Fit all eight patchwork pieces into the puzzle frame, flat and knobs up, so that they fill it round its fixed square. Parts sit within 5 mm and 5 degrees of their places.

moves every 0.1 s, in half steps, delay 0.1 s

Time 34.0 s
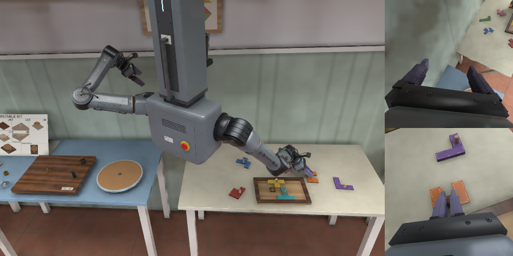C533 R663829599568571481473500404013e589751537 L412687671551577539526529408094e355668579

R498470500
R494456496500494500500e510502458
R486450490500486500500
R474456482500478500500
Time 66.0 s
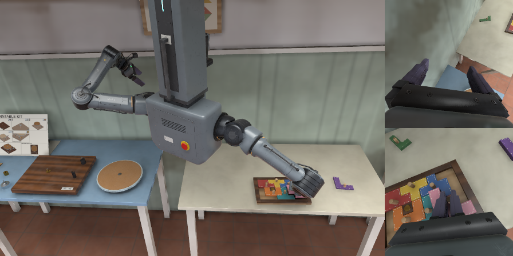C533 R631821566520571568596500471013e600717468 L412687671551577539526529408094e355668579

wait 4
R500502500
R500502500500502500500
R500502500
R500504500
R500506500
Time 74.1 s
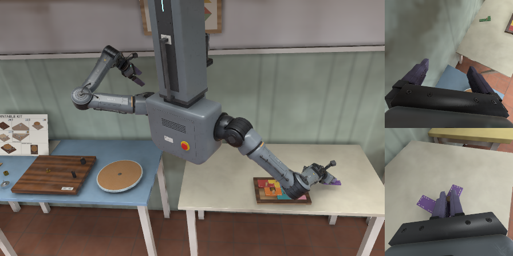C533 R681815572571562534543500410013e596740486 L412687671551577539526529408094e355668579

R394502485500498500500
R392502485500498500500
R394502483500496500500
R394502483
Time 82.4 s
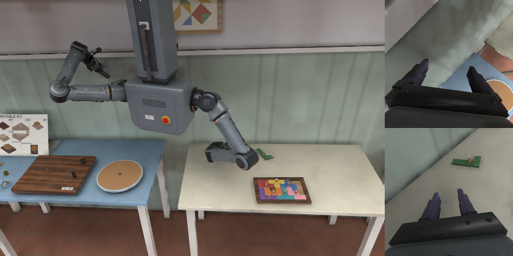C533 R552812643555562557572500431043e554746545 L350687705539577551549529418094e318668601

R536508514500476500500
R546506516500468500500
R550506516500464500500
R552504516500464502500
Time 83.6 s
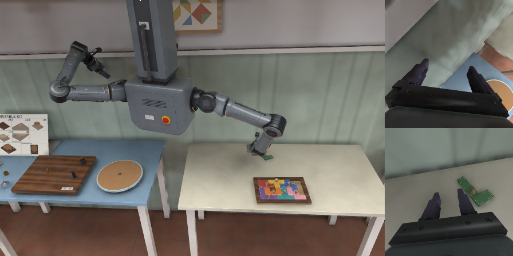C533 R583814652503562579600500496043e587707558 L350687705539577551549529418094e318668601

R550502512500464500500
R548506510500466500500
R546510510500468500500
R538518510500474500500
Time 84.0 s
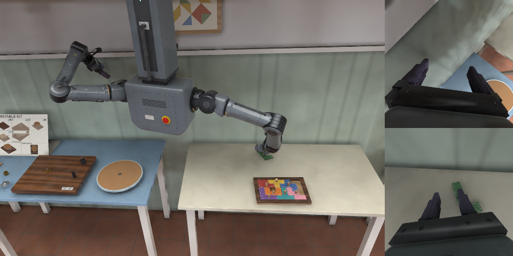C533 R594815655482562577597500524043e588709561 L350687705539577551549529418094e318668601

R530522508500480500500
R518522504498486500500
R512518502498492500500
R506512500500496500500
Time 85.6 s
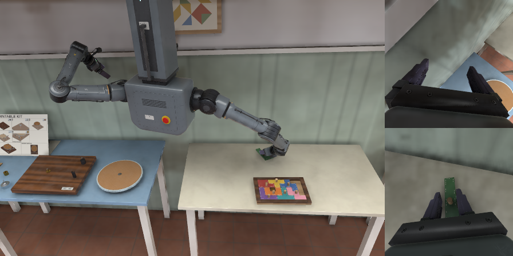C533 R600827659468562572591500541037e585724571 L350687705539577551549529418094e318668601

R502508500
hold
hold
R500500500500500500464
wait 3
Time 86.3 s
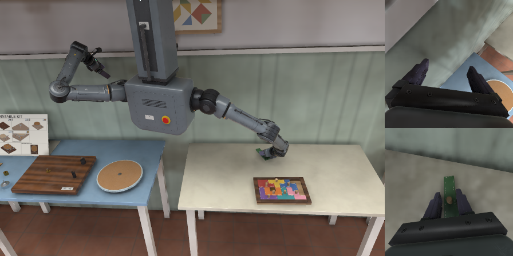C533 R600829659468562572591500541037e584726572 L350687705539577551549529418094e318668601

hold
hold
hold
hold
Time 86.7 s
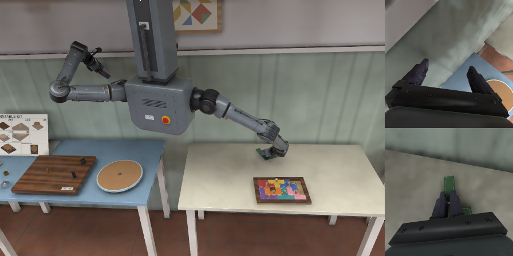C533 R600829659468562572591500541013e584726572 L350687705539577551549529418094e318668601

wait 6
R502486498
R502470498500502500500
R506456494500508500500
R508450490500514500500
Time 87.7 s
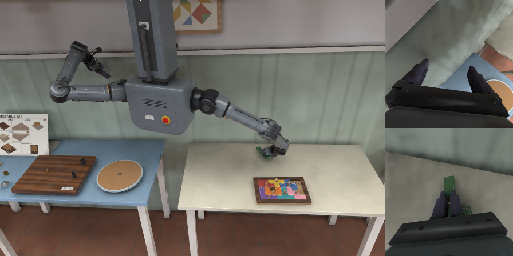C533 R601825659469562572592500540013e585724571 L350687705539577551549529418094e318668601

R512454486500522500500
R516464484502528500500
R516480478502534500500
R520494476500536500500
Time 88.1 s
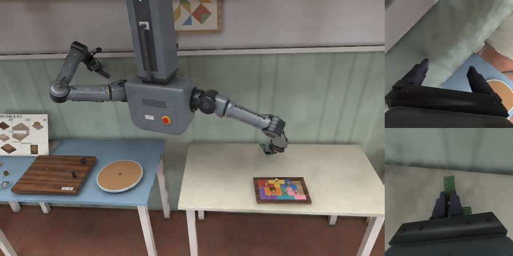C533 R604816656483562577598500522013e587713563 L350687705539577551549529418094e318668601

R522500476500538500500
R522500476502538500500
R520500474502538500500
R520500472500538500500
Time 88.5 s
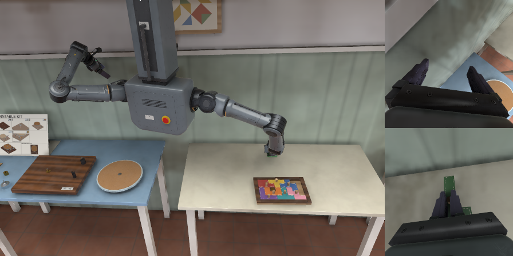C533 R608815650505562579600500493013e587708559 L350687705539577551549529418094e318668601

R522500472500538500500
R522500472500536500500
R518502472500536500500
R520502472500538500500
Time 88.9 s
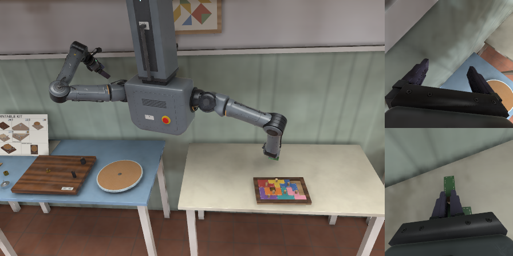C533 R613815644527562574594500465013e587706557 L350687705539577551549529418094e318668601

R520500472500538500500
R520500470500538498500
R520500470500538498500
R518500468498538500500
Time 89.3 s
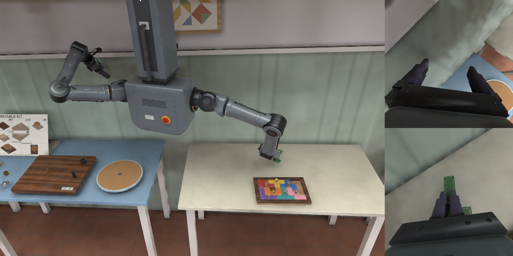C533 R617815637548561563580500440013e587706556 L350687705539577551549529418094e318668601

R520500470500538500500
R518500470500536500500
R516500468500536500500
R518500468500538500500
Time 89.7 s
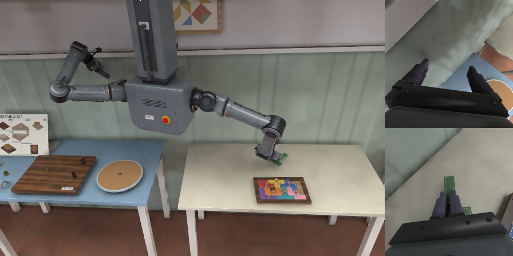C533 R621815630563562547560500420013e586708555 L350687705539577551549529418094e318668601

R518500468498538500500
R516500468498538500500
R516500468500538500500
R516500466500538500500e488520488
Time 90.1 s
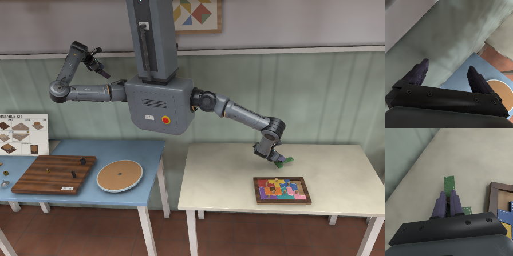C533 R625815623574562526534500406013e585710554 L350687705539577551549529418094e318668601

R516498466500538500500e488522490
R514500464500538500500e484524486
R516500468500536500500
R514502466498536500500
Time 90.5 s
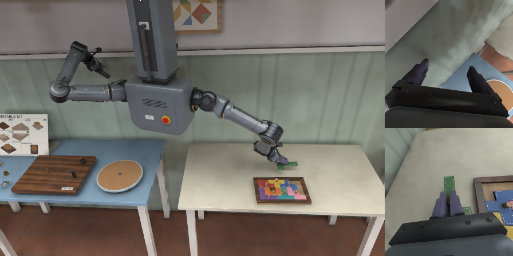C533 R629815615578562504505500400013e582715552 L350687705539577551549529418094e318668601

R512500466498538500500
R512498468500538500500
R512500466500538500500
R512500468500538498500
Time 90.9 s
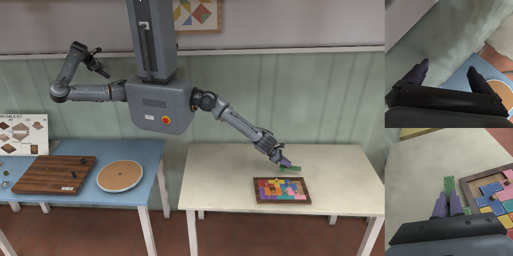C533 R631815608576562482477500403013e575725548 L350687705539577551549529418094e318668601

R510500468500538498500
R510498468500538500500
R510500468500536500500
R508500468500536500500
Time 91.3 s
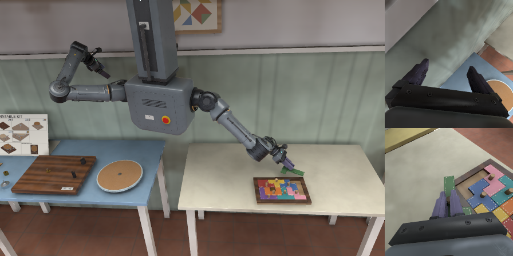C533 R633815600568562460450500414013e567736548 L350687705539577551549529418094e318668601

R508498468500538500500
R508500468500538500500
R510500468498538500500
R508498470498538500500
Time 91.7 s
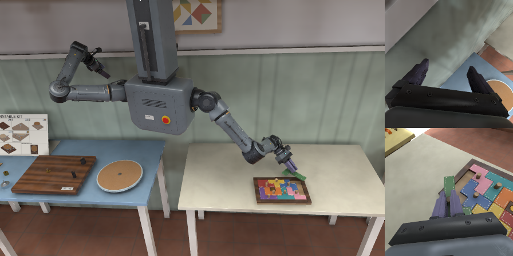C533 R635816593554562443427500432013e563744553 L350687705539577551549529418094e318668601

R506498472500536498500
R506500470500536498500
R508500470500538500500
R508500472500538500500
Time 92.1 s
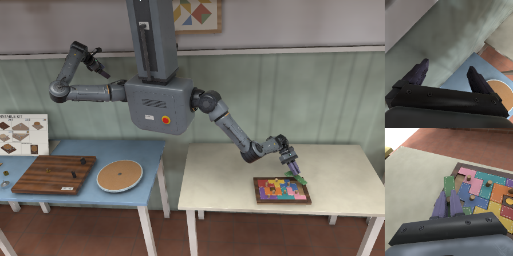C533 R637815586535562430411500455013e562748560 L350687705539577551549529418094e318668601

R506498472500536500500
R506498472500536500500
R506500476500534500500
R504500480500528500500
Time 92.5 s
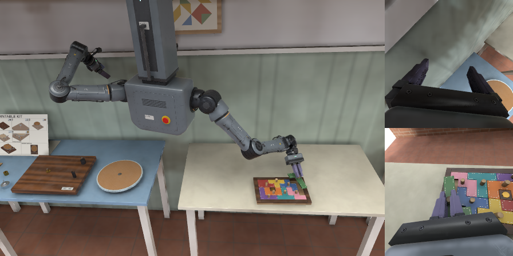C533 R638815580514562423402500482013e564750568 L350687705539577551549529418094e318668601

R504506484500522500500
R502512488500516500500
R502516494500510500500
R500522496500506500500
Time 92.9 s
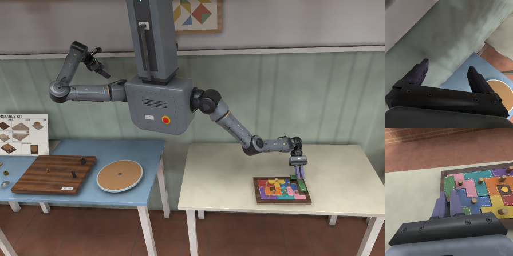C533 R639817577501562422400500498013e566750575 L350687705539577551549529418094e318668601

R500520498
R500514500
hold
R502502500
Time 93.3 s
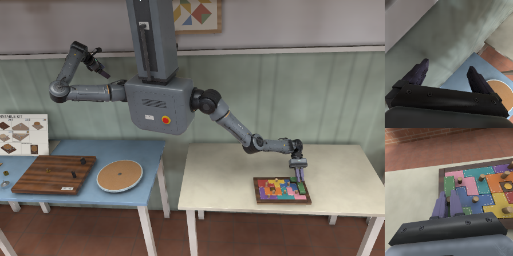C533 R639821576500562421400500500013e567750579 L350687705539577551549529418094e318668601

hold
hold
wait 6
R498500500
R498502498
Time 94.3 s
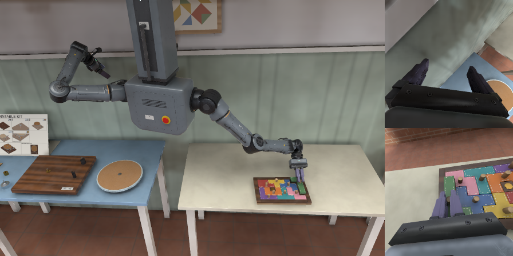C533 R639821576500562421400500499013e567750579 L350687705539577551549529418094e318668601

R498504496
R500504498
R500506500
R500508500
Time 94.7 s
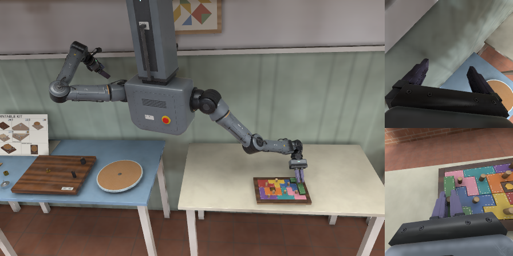C533 R639822576500562421400500500013e567750579 L350687705539577551549529418094e318668601

R500510500
R500512500
R500512500
R500510500
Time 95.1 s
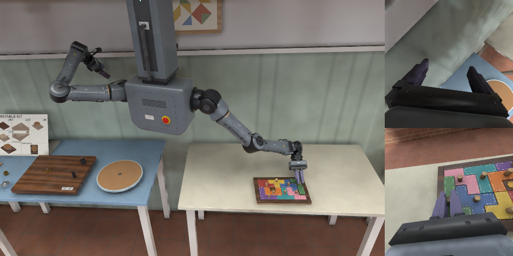C533 R639824576500562421400500500013e567750581 L350687705539577551549529418094e318668601

R500510500
R500508500
hold
hold
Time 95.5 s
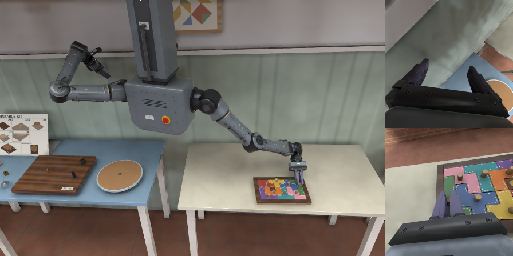C533 R639826576500562421400500500013e567750582 L350687705539577551549529418094e318668601

R500502500500500500510
hold
hold
hold
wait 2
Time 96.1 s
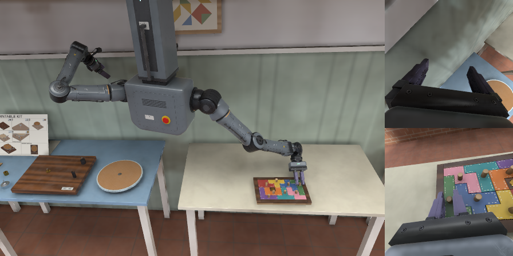C533 R639826576500562421400500500023e567750583 L350687705539577551549529418094e318668601

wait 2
R500480500
R500458500
R502434498
R500418500500500500540
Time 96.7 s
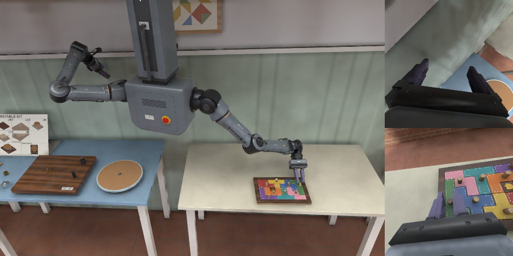C533 R639820576500562422400500499023e567750579 L350687705539577551549529418094e318668601

R500416500500502500540
R500426500498502500540
R500452500498500500540
R500476498500500500540
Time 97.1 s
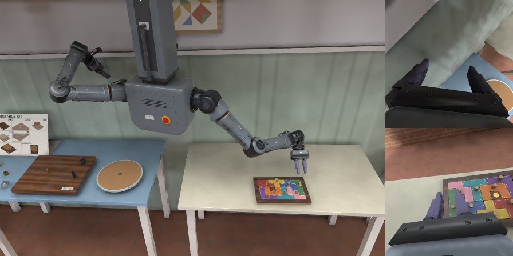C533 R639803576501562421400500500037e566748569 L350687705539577551549529418094e318668601

R498492500500500502526
R500498500
hold
hold
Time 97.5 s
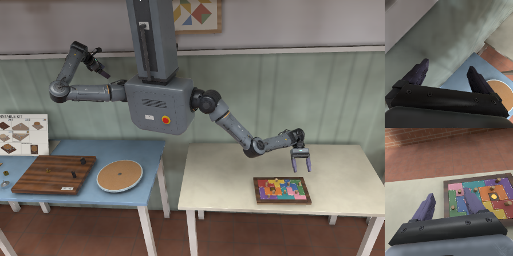C533 R639801576500562422400500500070e566748568 L350687705539577551549529418094e318668601

hold
hold
hold
hold
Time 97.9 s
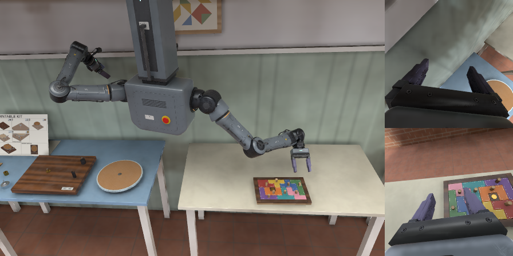C533 R639801576500562421400500500070e566748568 L350687705539577551549529418094e318668601

hold
hold
hold
hold
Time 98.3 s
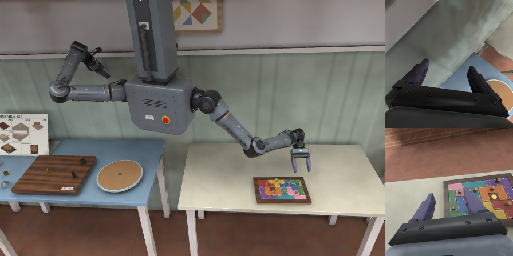C533 R639801576500562421400500500070e566748568 L350687705539577551549529418094e318668601

done
